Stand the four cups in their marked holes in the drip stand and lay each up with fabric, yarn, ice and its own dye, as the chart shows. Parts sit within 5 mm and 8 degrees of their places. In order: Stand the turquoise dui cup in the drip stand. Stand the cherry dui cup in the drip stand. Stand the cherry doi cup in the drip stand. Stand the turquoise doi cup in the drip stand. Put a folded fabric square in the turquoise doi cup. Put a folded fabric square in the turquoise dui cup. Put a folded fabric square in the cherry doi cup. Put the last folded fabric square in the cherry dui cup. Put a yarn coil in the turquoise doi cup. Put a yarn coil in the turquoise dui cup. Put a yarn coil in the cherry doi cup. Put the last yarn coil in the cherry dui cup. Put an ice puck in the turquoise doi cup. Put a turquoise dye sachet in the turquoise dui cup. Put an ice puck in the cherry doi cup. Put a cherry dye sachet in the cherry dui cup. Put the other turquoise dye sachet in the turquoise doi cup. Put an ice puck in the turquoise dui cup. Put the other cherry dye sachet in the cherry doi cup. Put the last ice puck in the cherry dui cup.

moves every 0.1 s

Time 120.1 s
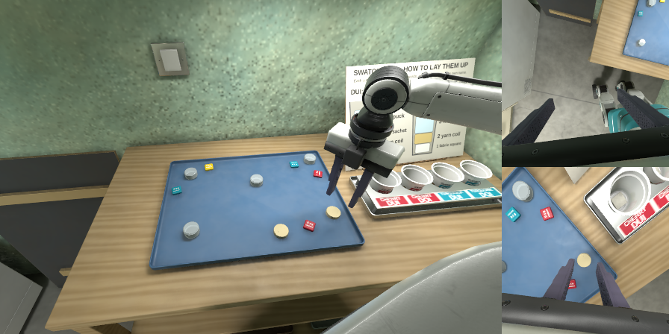C543 R551606336501600500573500432045e617538298 L405518257500600500588500547128e399476186 E472543

R493512498
R498507499
hold
hold
hold
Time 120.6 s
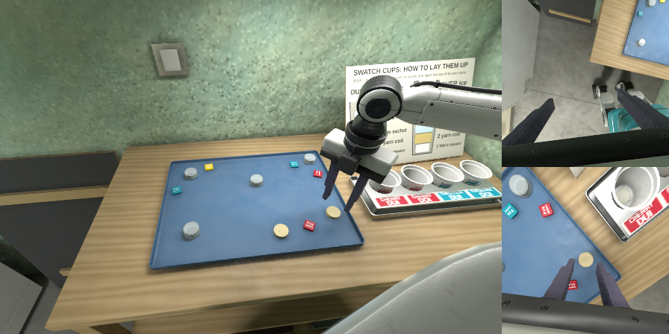C543 R551609336500600500573500432045e616539299 L405518257500600500588500547128e399476186 E472543

R500505500
R501511500
R501518500
R501522500
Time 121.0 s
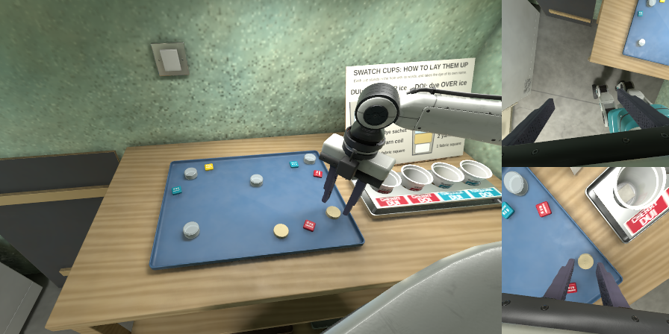C543 R551612336500600500573500432045e616540299 L405518257500600500588500547128e399476186 E472543

R500519499
R500512500
R500505500
hold
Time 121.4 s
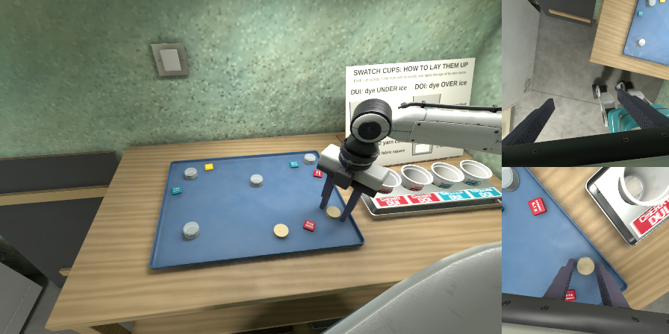C543 R551619336500600500573500432045e616541299 L405518257500600500588500547128e399476186 E472543

hold
R500500500500500500487
hold
hold
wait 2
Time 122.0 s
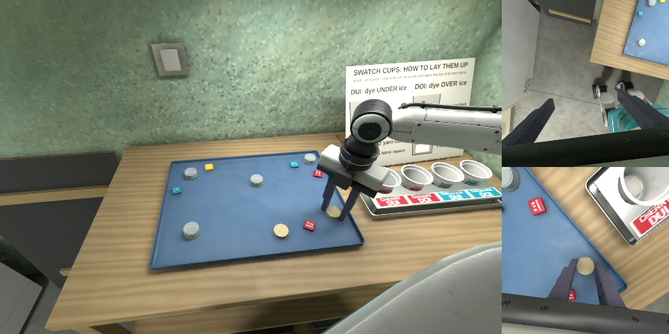C543 R551619336500600500573500432035e616541299 L405518257500600500588500547128e399476186 E472543

hold
hold
R500500500500500500496
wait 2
R500495500
R500488500
R501478500
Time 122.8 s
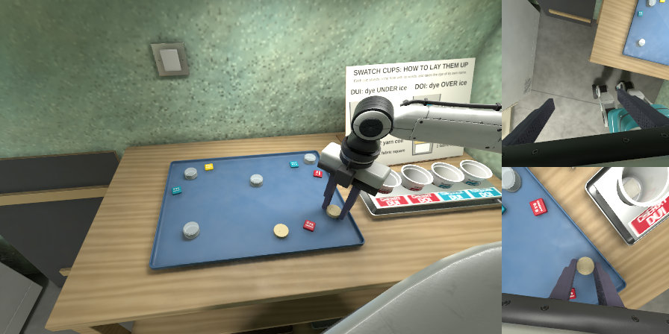C543 R551617336500600500573500432035e616540299 L405518257500600500588500547128e399476186 E472543

R504470502
R514465505
R525464509
R537472513
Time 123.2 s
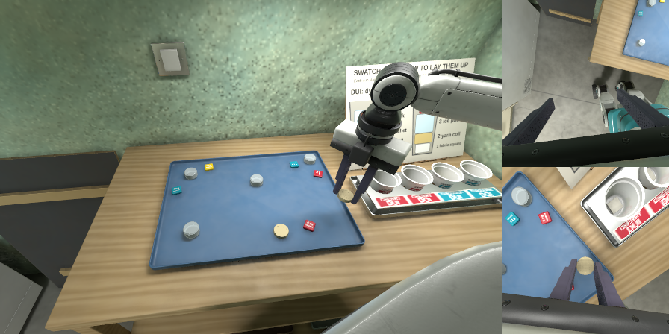C543 R557602338500600500573501432035e619537295 L405518257500600500588500547128e399476186 E472543

R545483516
R549491518
R550494519
R550497518e508498486
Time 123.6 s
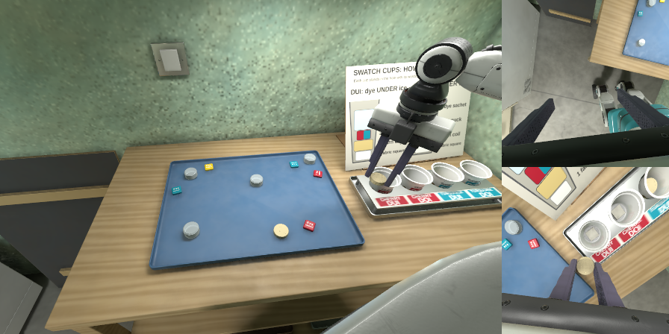C543 R575597345499600500573500432035e624533286 L405518257500600500588500547128e399476186 E472543

R550499518e505501490
R549500518
R546502516
R539504514
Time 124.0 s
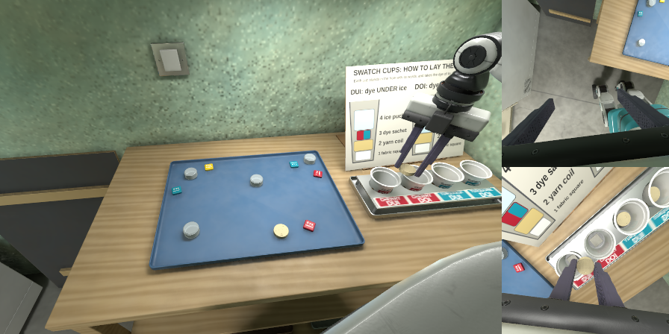C543 R599597353499600500573500432035e625533283 L405518257500600500588500547128e399476186 E472543

R530505511
R519507507
R509507504
R503505501
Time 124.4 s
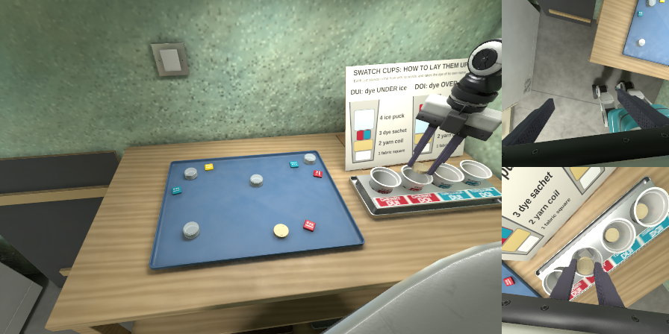C543 R608599356500600500573500432035e625533283 L405518257500600500588500547128e399476186 E472543

hold
hold
hold
R500504500
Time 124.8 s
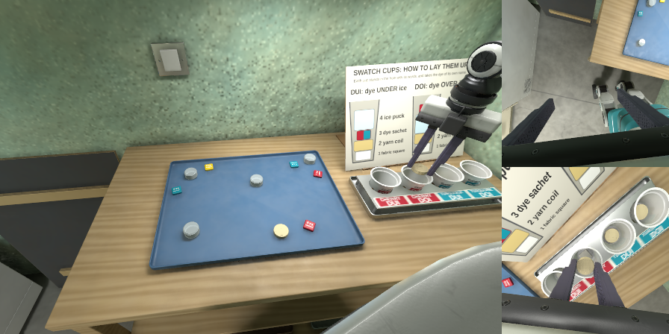C543 R608600356500600500573500432035e625533283 L405518257500600500588500547128e399476186 E472543

R500508500
R500509500
R500507500500500500510
R500503500500500500506
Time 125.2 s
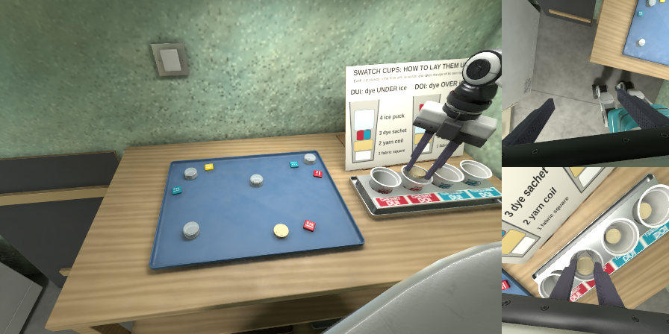C543 R608603356500600500573500432035e625533283 L405518257500600500588500547128e399476186 E472543

R500501500
hold
hold
hold
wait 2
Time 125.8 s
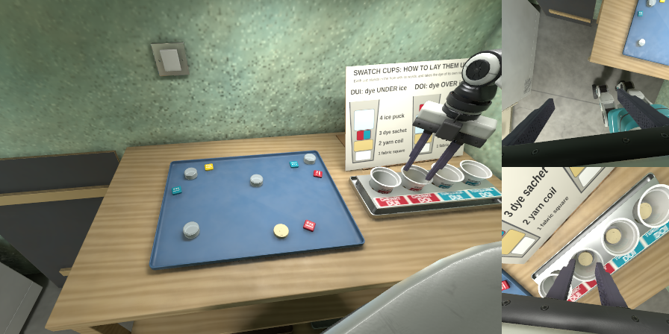C543 R608604356500600500573500432041e625533283 L405518257500600500588500547128e399476186 E472543

R500494500
R499487499
R492479497500499500500
R482476493500497500505
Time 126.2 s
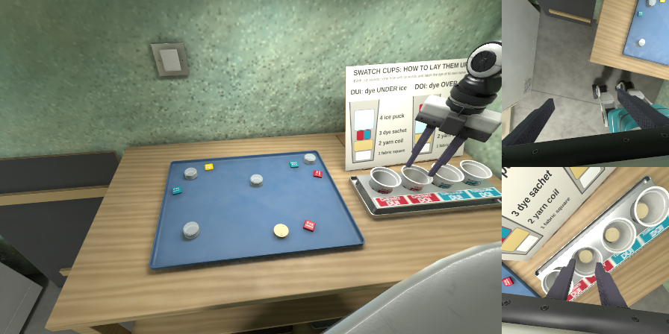C543 R607598356500600500574500432041e625533283 L405518257500600500588500547128e399476186 E472543

R467482488500493500500
R454492483500490500500
R448499481499488500500
R448503481499486500500
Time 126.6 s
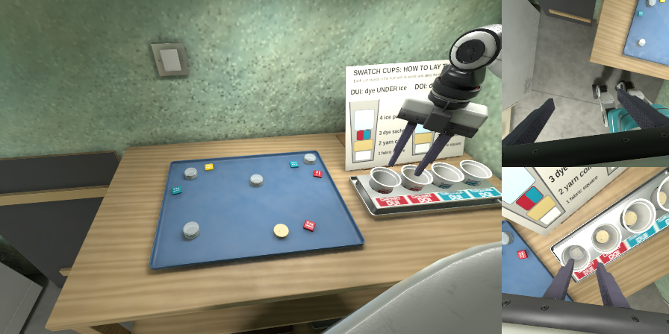C543 R589593349501600500582500443046e625533283 L405518257500600500588500547128e399476186 E472543

R447507481499485501500
R447508481499484501500
R448508481500484501500
R448508481500484501500
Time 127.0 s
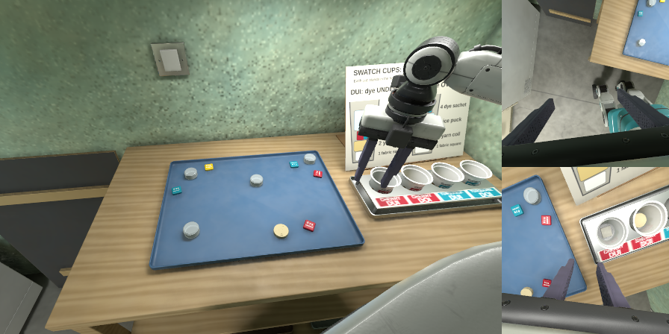C543 R566597341501600500593500464046e621535291 L405518257500600500588500547128e399476186 E472543

R448509481499484501500
R448510481499484500500
R448511481500484500500e474510533
R448511481500485501500e471507532
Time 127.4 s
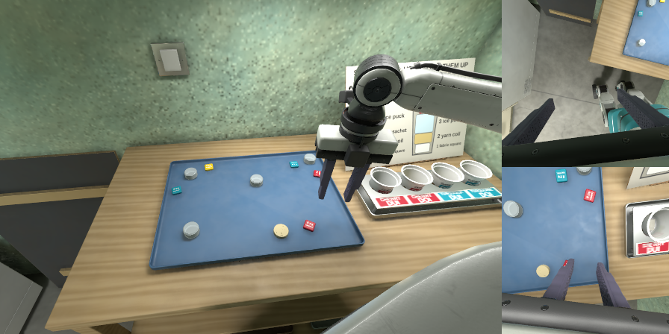C543 R543601333501600500599499488046e612540304 L405518257500600500588500547128e399476186 E472543

R449511482500487501500e468510531
R452511482500488501500
R459511484499490501500
R468511488499493501500
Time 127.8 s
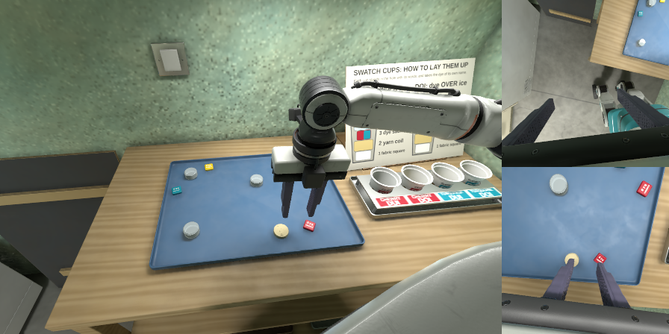C543 R523606325501600500600499506046e597545317 L405518257500600500588500547128e399476186 E472543

R478509492500497501500
R487507495
R494504497
hold
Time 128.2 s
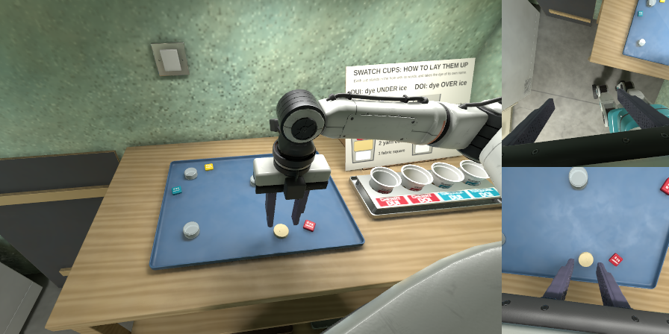C543 R516609323500600500600500508046e591547320 L405518257500600500588500547128e399476186 E472543

hold
hold
R501505501
R501511501
R501518500
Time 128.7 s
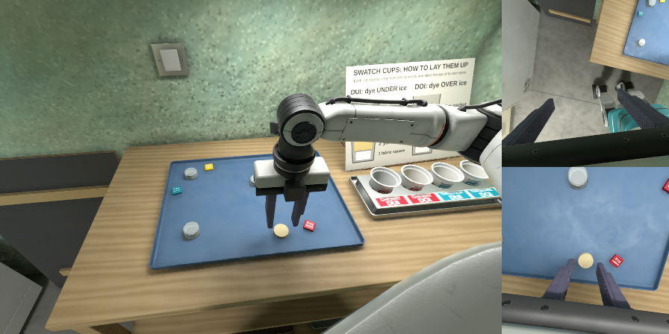C543 R516611323500600500600500508046e591548320 L405518257500600500588500547128e399476186 E472543

R501522500
R501518500
R500512500
hold
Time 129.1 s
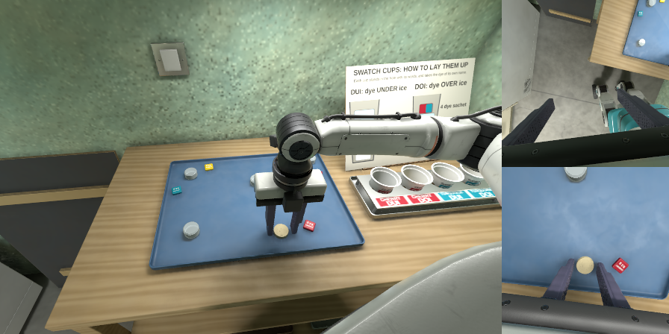C543 R516619323500600500600500508046e591551319 L405518257500600500588500547128e399476186 E472543

hold
R500500500
R500500500500500500486
hold
hold
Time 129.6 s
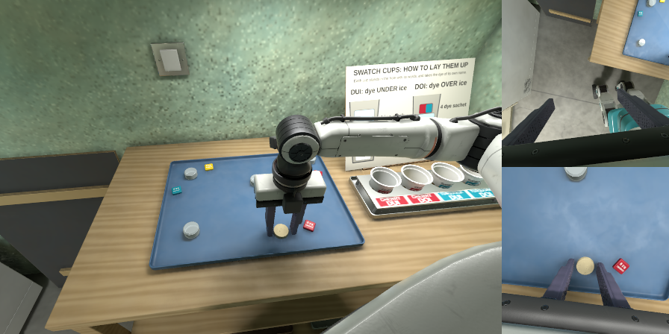C543 R516619323500600500600500508045e591551319 L405518257500600500588500547128e399476186 E472543

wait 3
R500500500500500500496
hold
hold
R500495500
R501488501
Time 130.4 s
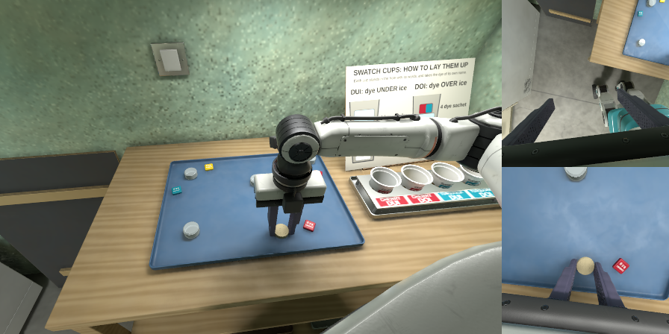C543 R516618323500600500600500508035e591551319 L405518257500600500588500547128e399476186 E472543

R506479503
R512472505
R522469510
R532470515
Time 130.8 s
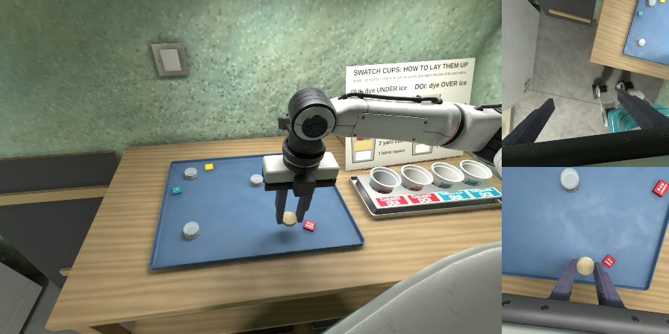C543 R522607325500600500600500509035e596546317 L405518257500600500588500547128e399476186 E472543

R540475518
R545480520
R547486521
R548490521
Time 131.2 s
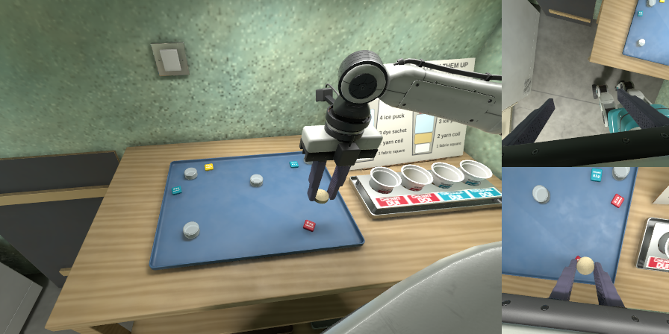C543 R540598334499600500600501509035e610540306 L405518257500600500588500547128e399476186 E472543

R548494522
R548497522
R548499522
R548500522
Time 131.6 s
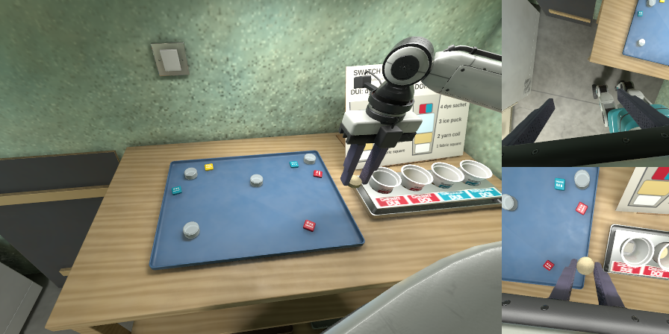C543 R562596343499600499600501509035e619536295 L405518257500600500588500547128e399476186 E472543

R547502521
R545505520
R538506517
R529506513
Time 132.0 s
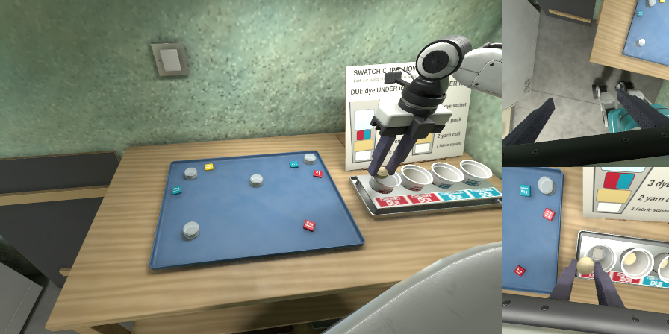C543 R579598351499600499600501508035e622534289 L405518257500600500588500547128e399476186 E472543

R520506509
R512505506
R505503503
R501501500
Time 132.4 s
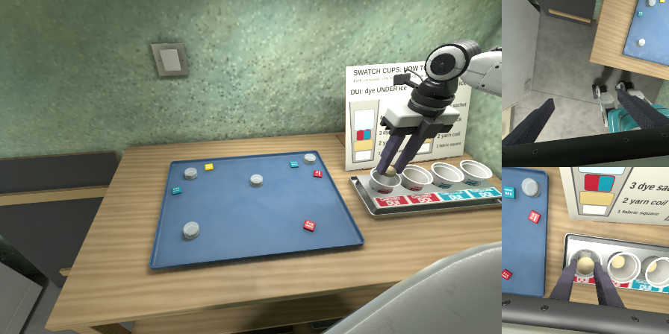C543 R587600354500600500600500509035e623534288 L405518257500600500588500547128e399476186 E472543

hold
hold
R500504500
R500508500
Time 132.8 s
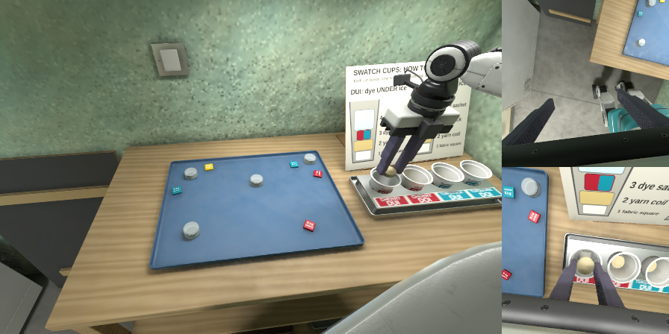C543 R587601354500600500600500508035e623534288 L405518257500600500588500547128e399476186 E472543

R500509499
R500507499500500500510
R500503500500500500506
hold
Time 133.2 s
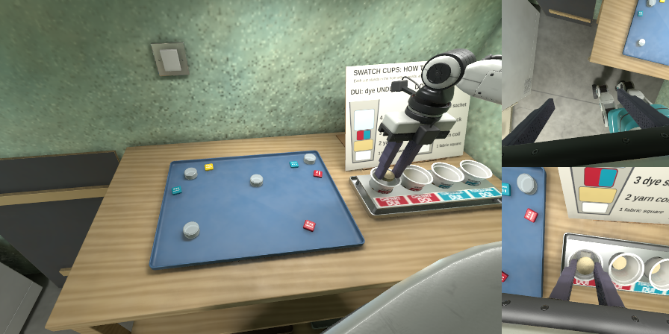C543 R587603354500600500600500508035e623534288 L405518257500600500588500547128e399476186 E472543

hold
hold
hold
hold
hold
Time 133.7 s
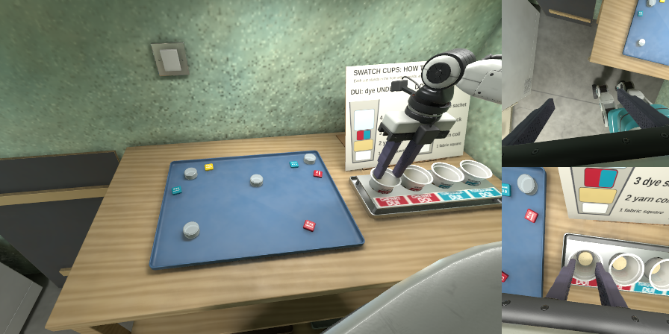C543 R587603354500600500600500509041e623534288 L405518257500600500588500547128e399476186 E472543

R497496499
R492491498
R481488495500499500500
R470488492500499500506
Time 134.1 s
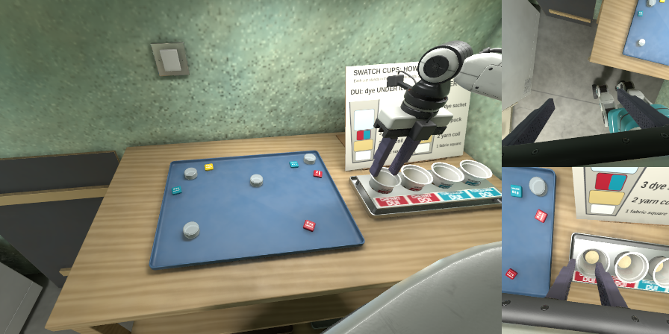C543 R581599352500600500600500509041e622534289 L405518257500600500588500547128e399476186 E472543

R457490489500498500500
R447494487500496500500
R441497486499495500500
R439499485499494500500e476507532 Le500500500
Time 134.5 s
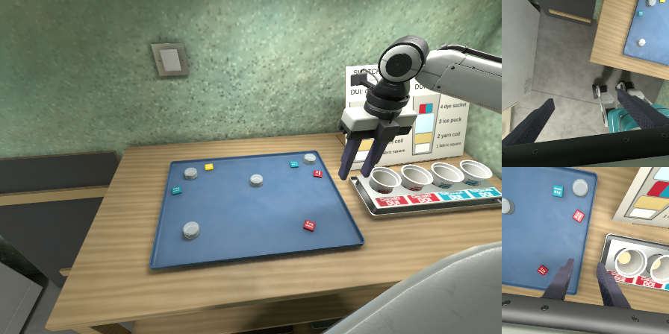C543 R561597348500600500599500514047e617538298 L405518257500600500588500547128e399476186 E472543

R438500484500493500500
R437501484500493500500
R437504484499493501500
R437504484500493501500
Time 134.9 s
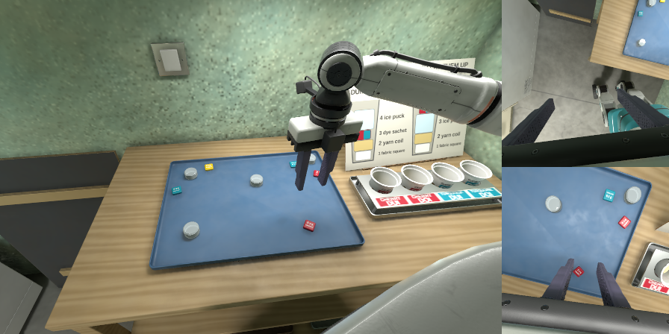C543 R533598341501600500597499524047e602541314 L405518257500600500588500547128e399476186 E472543

R437505484500493501500
R437505484500493501500e450505527
R438506485500494501500
R438506485500494501500
